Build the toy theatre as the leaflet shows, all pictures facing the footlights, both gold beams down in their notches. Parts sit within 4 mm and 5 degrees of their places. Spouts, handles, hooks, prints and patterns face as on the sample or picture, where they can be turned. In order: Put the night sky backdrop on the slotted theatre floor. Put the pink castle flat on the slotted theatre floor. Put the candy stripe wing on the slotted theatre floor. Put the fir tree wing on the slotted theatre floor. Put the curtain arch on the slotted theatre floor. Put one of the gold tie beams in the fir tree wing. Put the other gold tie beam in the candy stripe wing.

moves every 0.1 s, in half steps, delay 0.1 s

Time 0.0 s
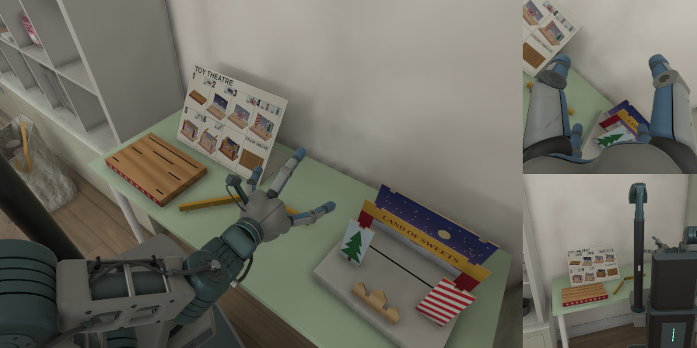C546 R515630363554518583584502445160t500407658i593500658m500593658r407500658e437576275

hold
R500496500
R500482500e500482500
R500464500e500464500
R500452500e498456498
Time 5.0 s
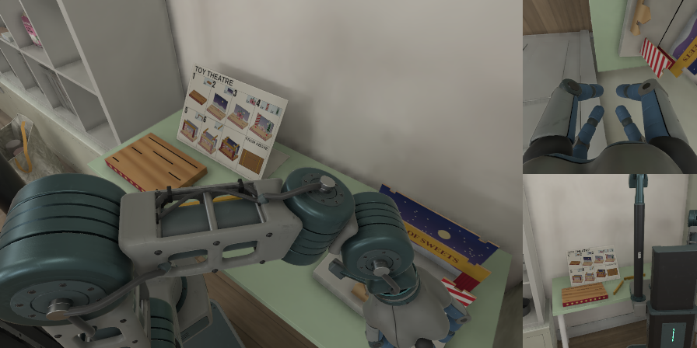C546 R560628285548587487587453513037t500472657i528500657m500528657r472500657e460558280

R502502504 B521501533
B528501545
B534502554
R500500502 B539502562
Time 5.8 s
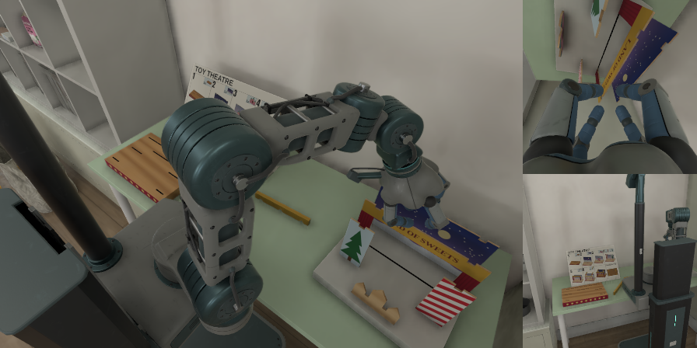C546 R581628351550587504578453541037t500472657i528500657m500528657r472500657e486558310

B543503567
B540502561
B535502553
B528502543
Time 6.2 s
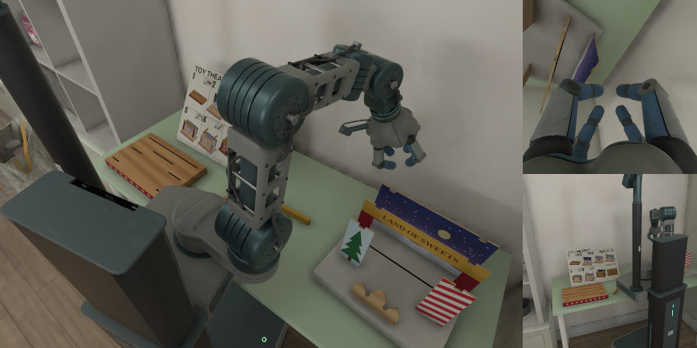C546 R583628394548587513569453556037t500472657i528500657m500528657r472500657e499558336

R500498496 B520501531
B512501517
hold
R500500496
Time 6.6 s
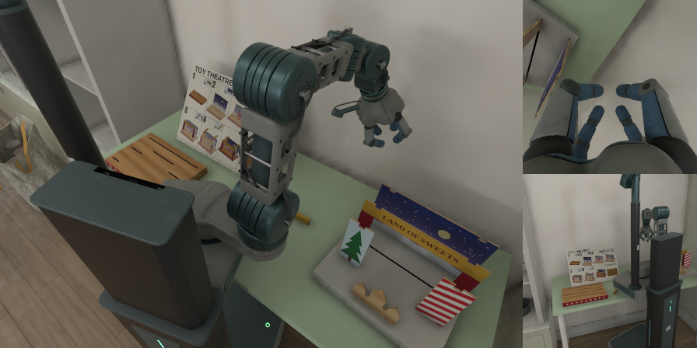C546 R582628412547587517564453561037t500472657i528500657m500528657r472500657e503558349

hold
hold
hold
hold
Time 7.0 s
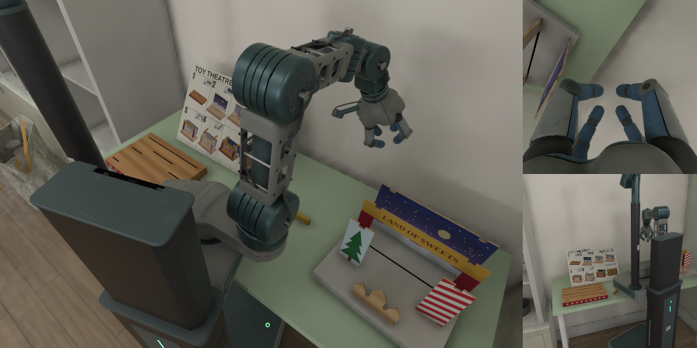C546 R582628411547587518564453561037t500472657i528500657m500528657r472500657e503558349

B500500500
R502500500
R507502493496498500500
R516504484490492501500
R528506477484488500500
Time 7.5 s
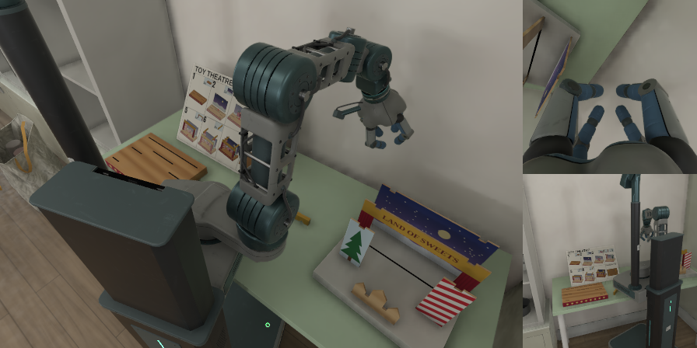C546 R583628410546587516563455563037t500472657i528500657m500528657r472500657e503558349

R539510468478484502500
R544514457472478505500
R549514448470474505500e527500529
R548514440469472507500e528500533
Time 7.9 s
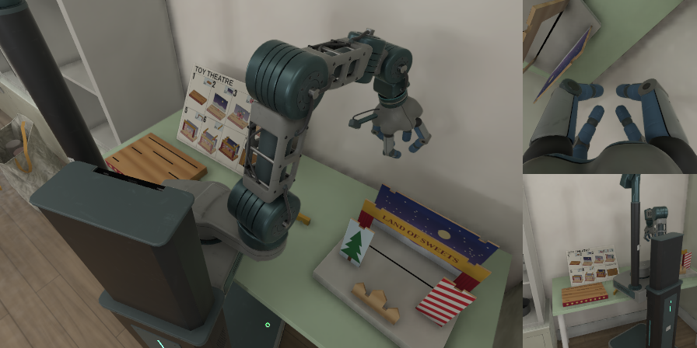C546 R591631401542590507554468578037t500472657i528500657m500528657r472500657e508558353

R544516439467468512500e534502535
R541516433467466516500e538504532
R537516430472466517500e537504530
R529516434474466519500e535506526
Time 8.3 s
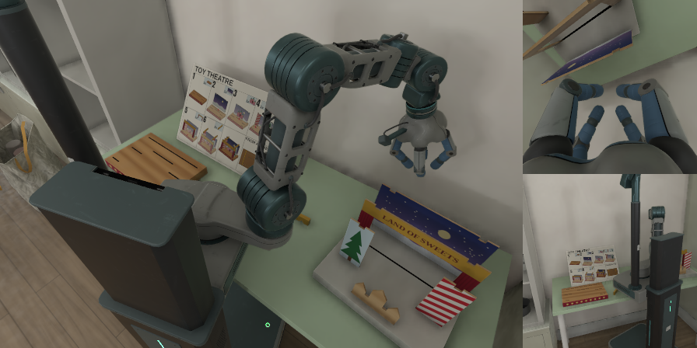C546 R600634387533594495535492593037t500472657i528500657m500528657r472500657e515559359

R521514437478466519500e533506525
R514512442482468518500e528504521
R509510449486472518500e524504516
R503510457490476515500e521504512
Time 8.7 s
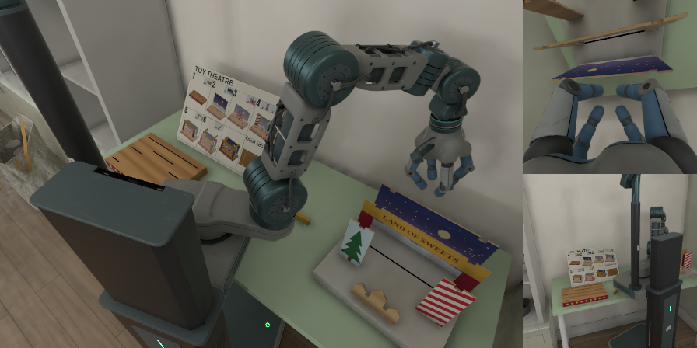C546 R604637374522597488511510599037t500472657i528500657m500528657r472500657e522560364

R503506468493482511500e515504510
R500504480495488509500e509502507
R499502490496494504500e507502505
R500502496e500500502
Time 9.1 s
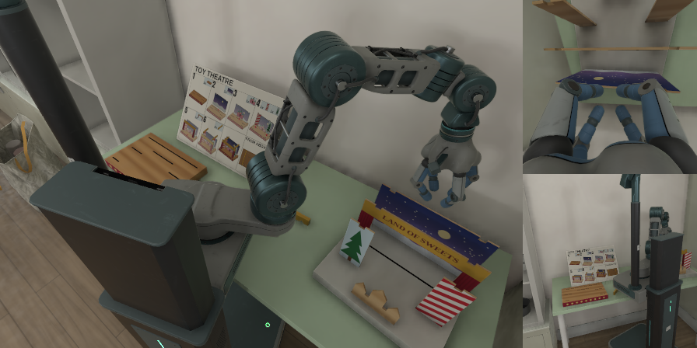C546 R605639368515598486497515599037t500472657i528500657m500528657r472500657e525561366

hold
R500500500500500500500
hold
R500502500t500504500i496500500m500495500r504500500
R500512500
R500524500t500505500i496500500m500495500r504500500
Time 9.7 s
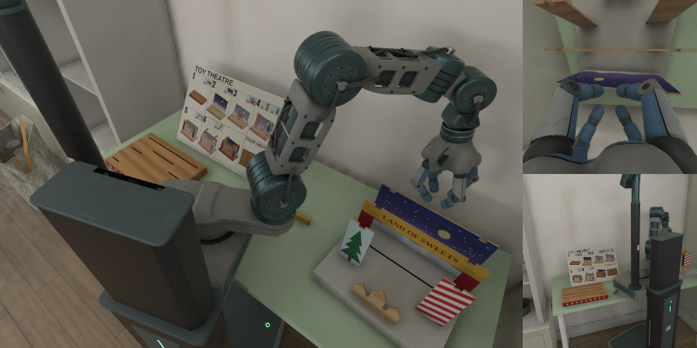C546 R605639368515598486497515599033t500474657i526500657m500526658r473500657e526561366

R502536498t500505500i496500500m500495500r504500500
R504542498t500505500i496500500m500495500r504500500
R504544496t500505500i496500500m500495500r504500500
R506544495t500505500i496500500m500495500r504500500
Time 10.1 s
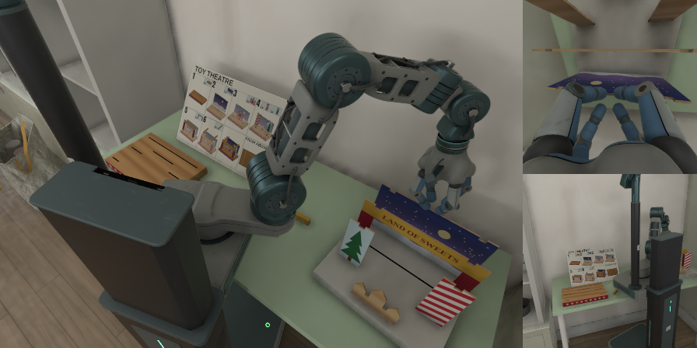C546 R605647367515598486497515599021t500480657i522500657m500520658r478500657e528561366

R505544493t500505500i496500500m500495500r504500500
R506542495t500505500i496500500m500495500r504500500
R506534495t500505500i496500500m500495500r504500500
R504526496t500499500i496500500m500499500r504500500
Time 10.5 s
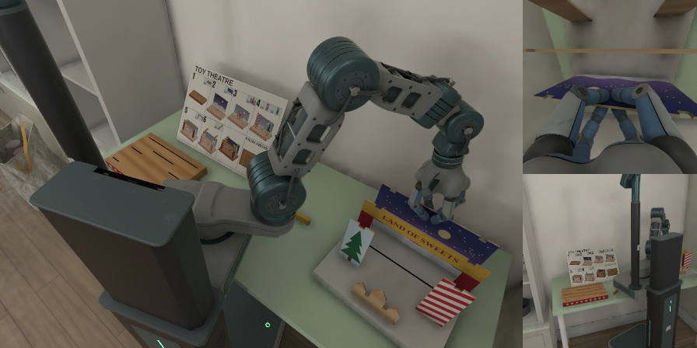C546 R606656366515598486497515599010t500486658i517500657m500515658r483500657e531563366

Ri496500500m500500499r504500500
Rt500499499i496500500r499500500
R500500500t500508497i493500496m500490495r507500496
Rt500516492i481500488m500477488r519500488
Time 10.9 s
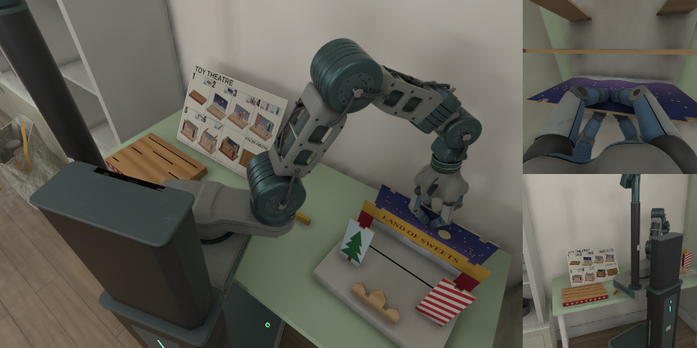C546 R607659366515598486497515599011t500485657i514500658m500515658r485500657e533564366

Rt500521488i471500479m500468479r530500480
Rm500468478r529500480
R500494500t500519488r528500481
R500482500r527500482
R498466500500498500500
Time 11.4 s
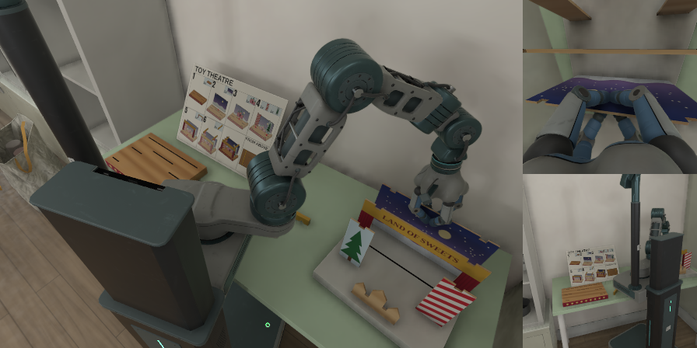C546 R607659366515598486497515599004t500488656i512500656m500512657r488500656e533564366

R496450502
R487436507502498496500
R466426520505498491500
R443424532507496487500
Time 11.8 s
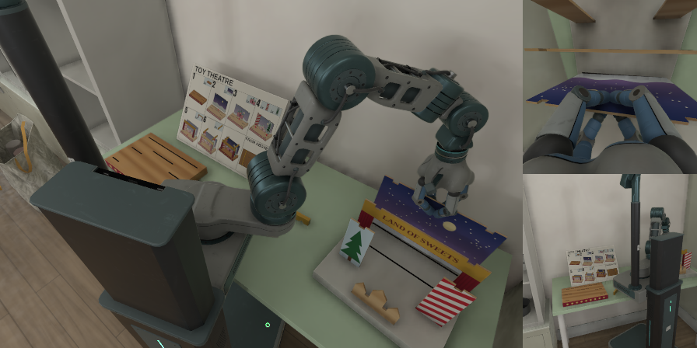C546 R606649366517598487496514599004t500488656i512500656m500512657r488500656e528561366

R426430542508496483500
R419438547510496483500
R417444549512494485500
R415450551513494487500e397514459
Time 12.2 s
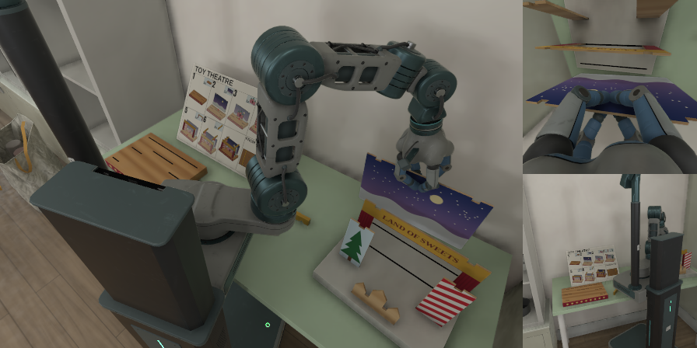C546 R592634375529596493495509600004t500488656i512500656m500512657r488500656e505557362

R413454552513496489500
R411456552513496491500
R411458554513496493500
R411460554514496496500
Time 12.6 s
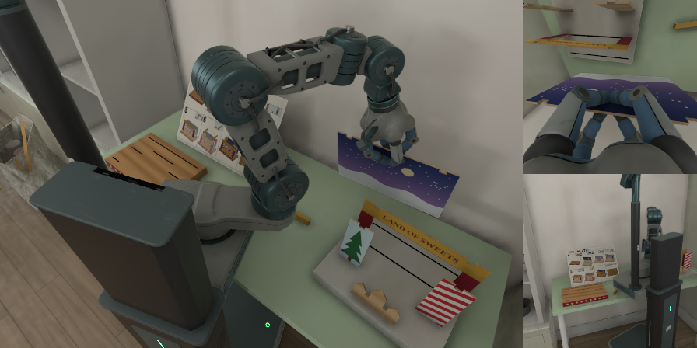C546 R573623385538592503492500600004t500489656i512500656m500512657r488500656e484563352

R411462554516496500500
R412464556516498502500
R410468556517498506500
R408470558515498508500
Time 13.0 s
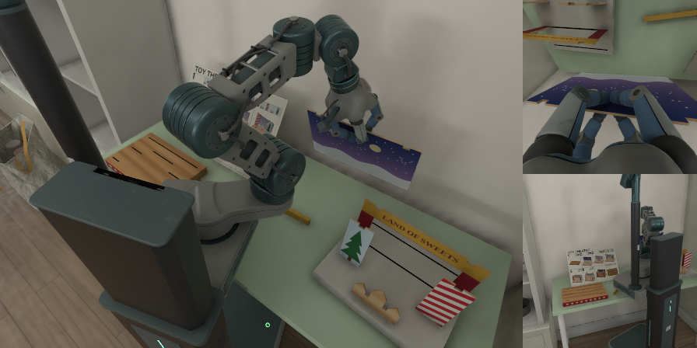C546 R555615397540590515489489599004t500489656i512500656m500512657r488500656e474574347

R408474556515498512500
R406476559516498514500
R408480556516500516500
R406484557516500516500t500519488i473500481m501469477
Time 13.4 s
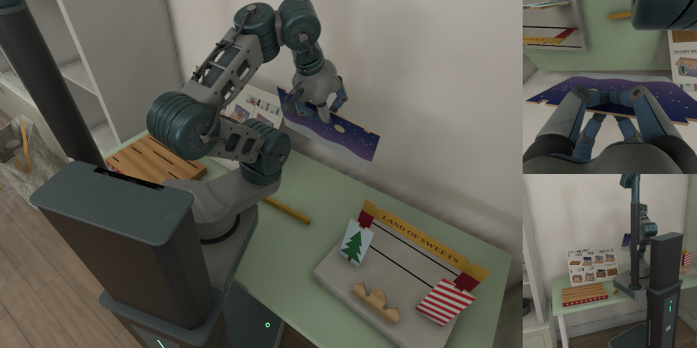C546 R537610408535590525489478597004t500489656i512500656m500512657r488500656e464581354

R404490557514500517500
R406494557514500515500
R404500557512500515500
R403506555509500513500e480502500
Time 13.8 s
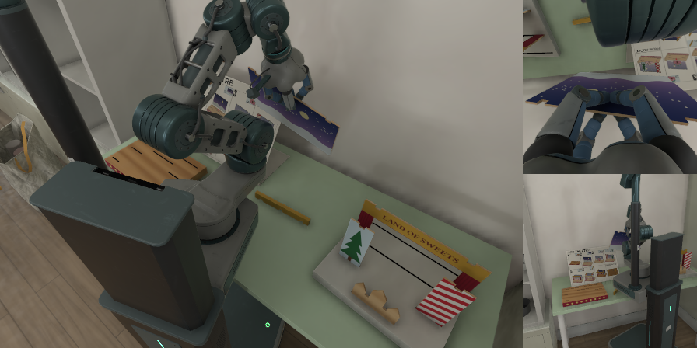C546 R514608421524590535493466594004t500489656i512500656m500512657r488500656e456585358

R403512553505502511500
R401516553501502510500
R403518551i474500482m501468477r526500482
R405522551499500506500m501468477
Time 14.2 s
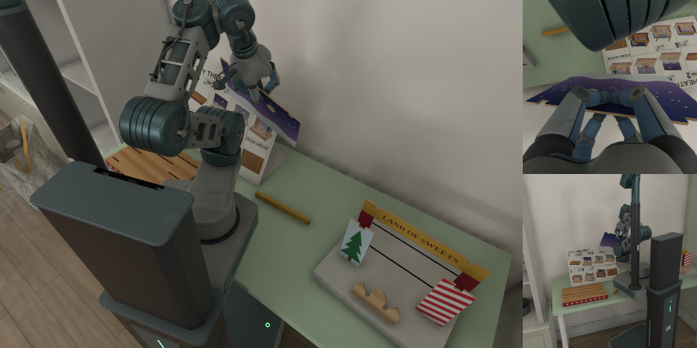C546 R493610433518591538497462592004t500489656i512500656m500512657r488500656e451584358

R403526549494500505500m501468477
R405528549490500503500m501468477
R403528549488500501500m501468477e528452531
R402530547486498502500m501468477
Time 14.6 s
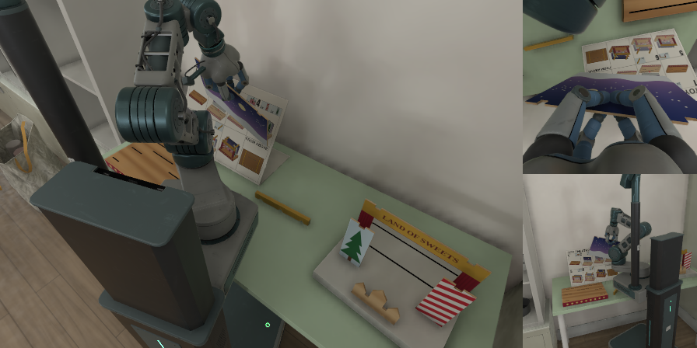C546 R473616443516593534499466594004t500489656i512500656m500512657r488500656e451577359

R404532547484496502500m501468477
R402532547482496502500m501468477r526501483
R402534545480496502500m501468477
R404536545478494502500m502468477
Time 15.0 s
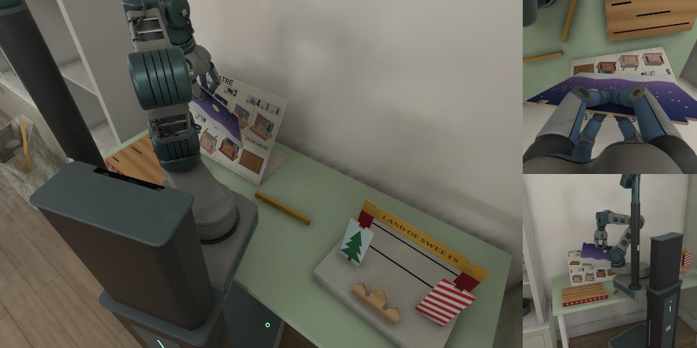C546 R452623452515596522497478598004t500489656i512500656m500512657r488500656e454566372

R404536543478494502500i474501482m502468477
R404538543476494503500i474501482m502468477r526501483
R404542543476494503500i474501482m502468476
R410546542476494503500m502468477r526501483
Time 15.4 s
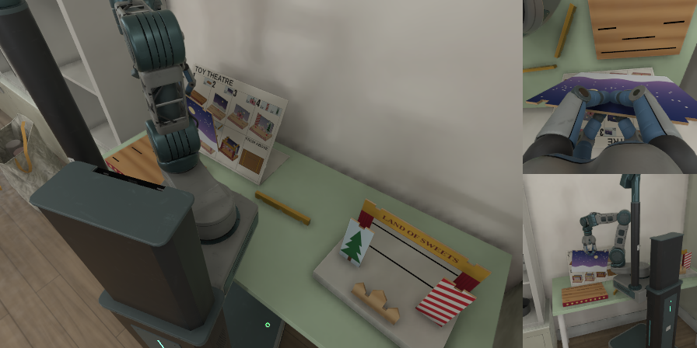C546 R431631460515599506494495600004t500489656i512500656m500512657r488500656e447558392

R418552537476494503500m502468477r526501483
R433552529480494504500m502468477r526501483
R460544518488496503500m502468476r526501483
R485530510i474501483m502468476r526501483
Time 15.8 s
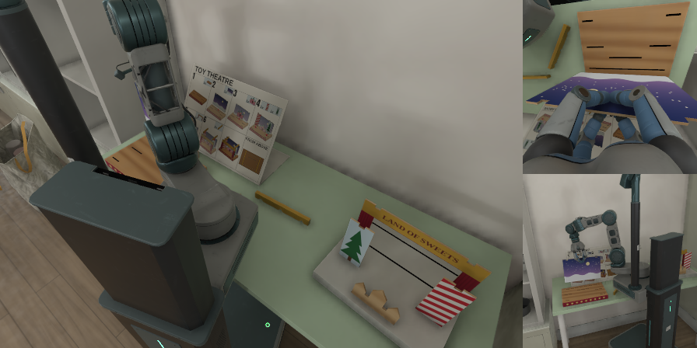C546 R413641467515598489490512599004t500489656i512500656m500512657r488500656e434559412

R496514504i474501483m502468476r526501483
R500504502t501519488i474501483m502468476r526501483
Rt501519488i474501483m502468476r526501483
Rt501519488i474501483m502468476r526501483
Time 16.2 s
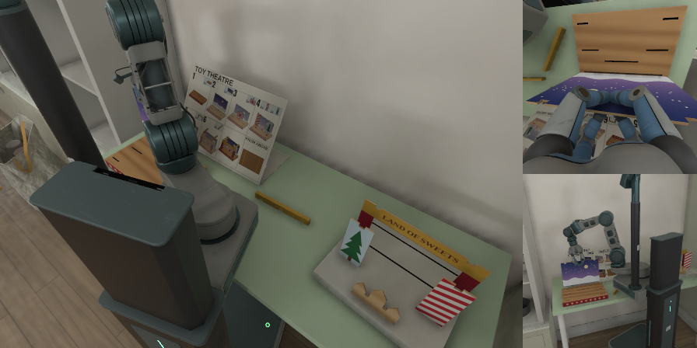C546 R411646468514598488489514598004t500489656i512500656m500512656r488500656e432560415

Rt501519488i474501483m502468476r526501483
Rt501519488i474501483m502468476r526501483
R502504500t501519488i474501483m502468476r526501483
R502512502t501519488i474501483m502468476r526501483
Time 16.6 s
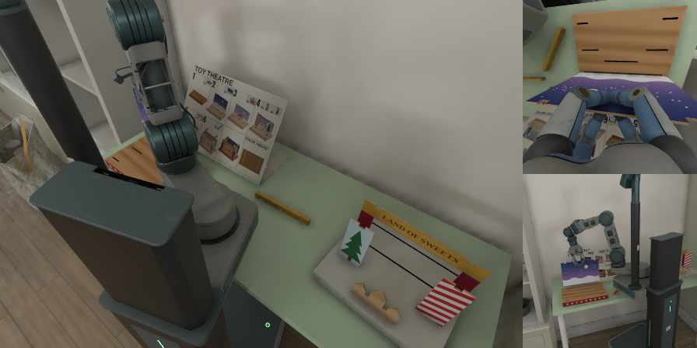C546 R411646468514598488489514598004t500489656i512500656m500512656r488500656e432560415

R502518502t501519488i474501483m502467476r526501483
R500524502t501519488i474501483m502467476r526501483
R500524500t501519488i474501483m502467476r526501483
R500520500t501519488i474501483m502467476r526501483
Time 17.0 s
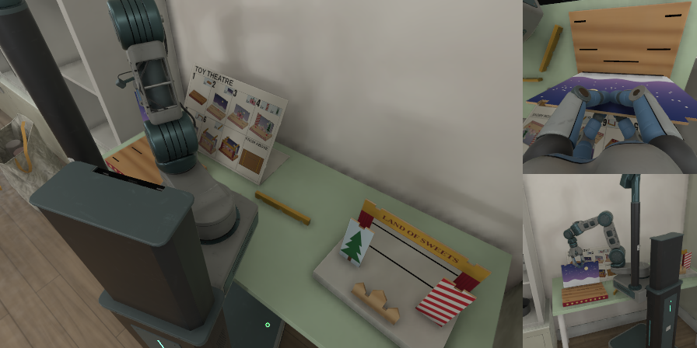C546 R412649469514598488489514598004t500489656i512500656m500512657r488500656e432560416

R500514500t501519488i474501483m502467476r526501483
R500510500t501519488i475501483m502467475r526501483
R502508500t501519488i475501483m502467475r526501483
R502506502t501520488i475501483m502467475r526501483
